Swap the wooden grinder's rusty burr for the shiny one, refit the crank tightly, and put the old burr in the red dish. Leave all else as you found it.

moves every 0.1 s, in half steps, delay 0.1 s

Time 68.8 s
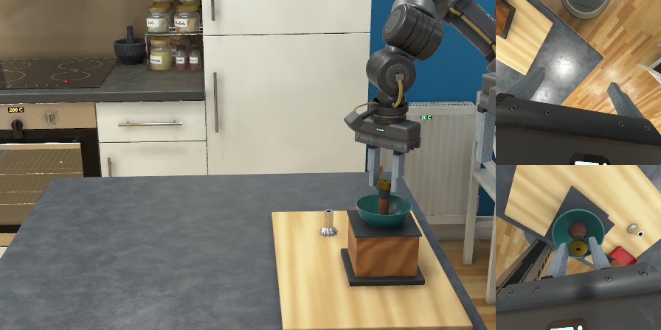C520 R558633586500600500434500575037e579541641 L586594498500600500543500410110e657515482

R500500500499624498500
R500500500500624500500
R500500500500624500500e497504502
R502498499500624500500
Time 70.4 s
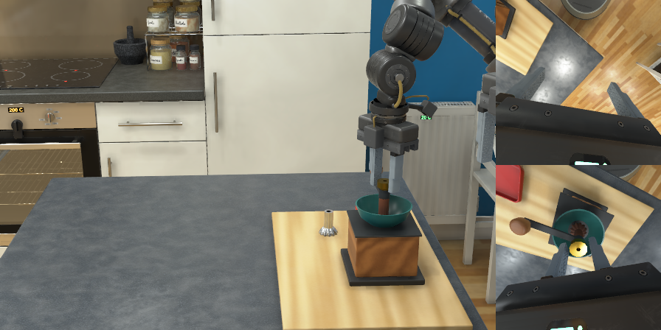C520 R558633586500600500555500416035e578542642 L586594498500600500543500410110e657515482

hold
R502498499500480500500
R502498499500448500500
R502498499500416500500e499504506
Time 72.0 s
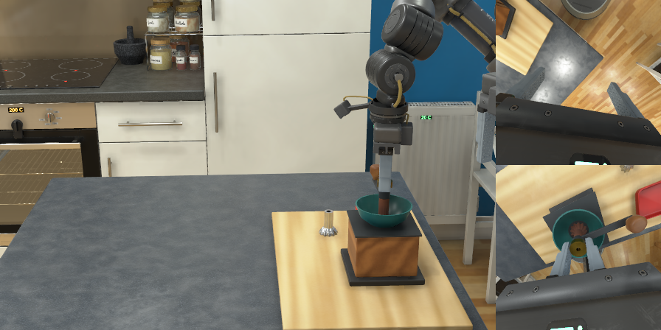C520 R558633586500600500506500600026e579541641 L586594498500600500543500410110e657515482

R503498500501376502500
R503498500501376502500e502500503
R503498500501376502500
R503498500501376502500
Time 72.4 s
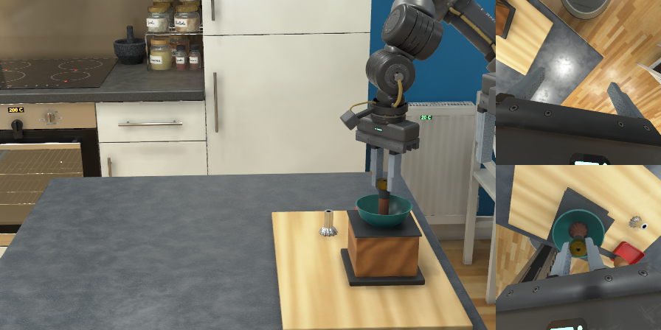C520 R558633586500600500427501568026e579541641 L586594498500600500543500410110e657515482

R503498500501378502500
R503498500501378502500
R503498500501378502500e500500500
R501498502500376503500
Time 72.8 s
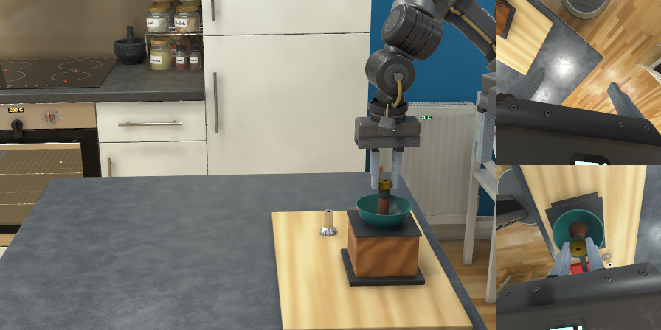C520 R558633586501600500401501486026e580540641 L586594498500600500543500410110e657515482

R500498500500374503500
R500498500500386503500
R500498500500400503500
R500498500501428502500
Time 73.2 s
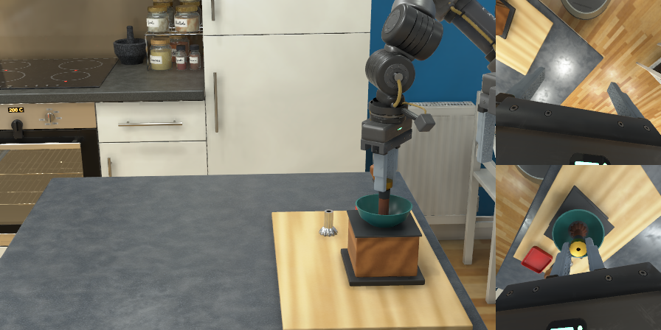C520 R558633586501600500455500411026e580539640 L586594498500600500543500410110e657515482

R500498500501464502500
hold
hold
hold
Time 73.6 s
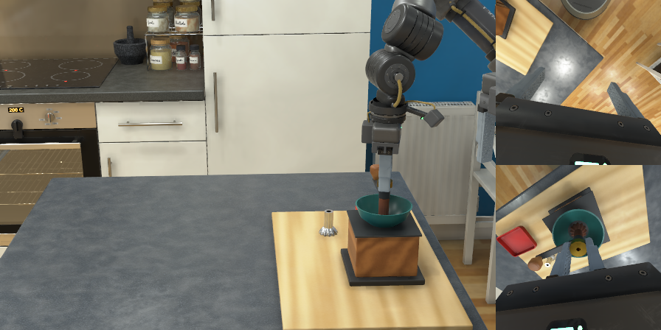C520 R558633586501600500477500403026e580539640 L586594498500600500543500410110e657515482

hold
hold
R503496500
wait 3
R502496499500500500511
hold
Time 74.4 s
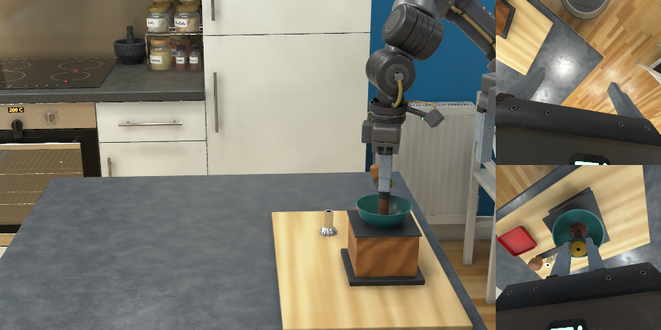C520 R558633586501600500477500403026e580539640 L586594498500600500543500410110e657515482

hold
hold
R500500500500508500500e496506505
R498502501500544500500e495508506
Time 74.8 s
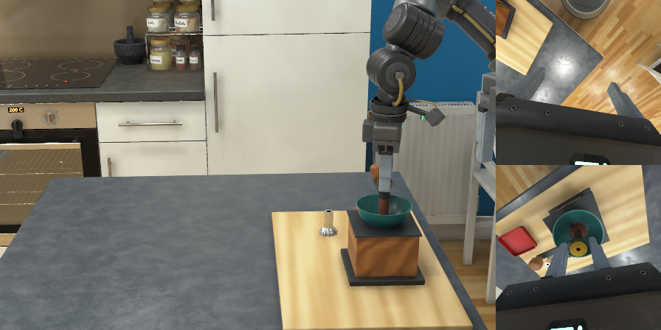C520 R558633586501600500477500403037e581539640 L586594498500600500543500410110e657515482

R498502501500586500500
R500500500500610500500
R502500499500622500500
R502500499500624500500e496506505
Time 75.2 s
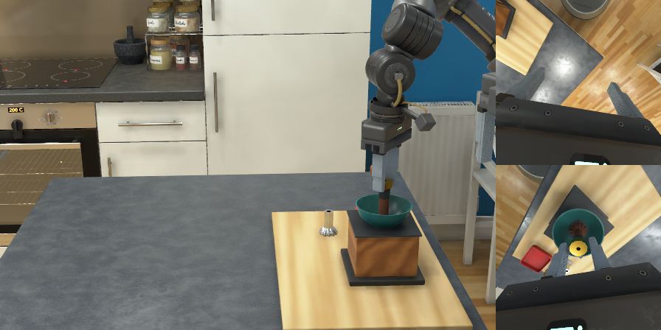C520 R558633586500600500425500434037e580539640 L586594498500600500543500410110e657515482

R500500500498624501500
R500500500497622500500
R500500500499624498500
R500500500499624498500
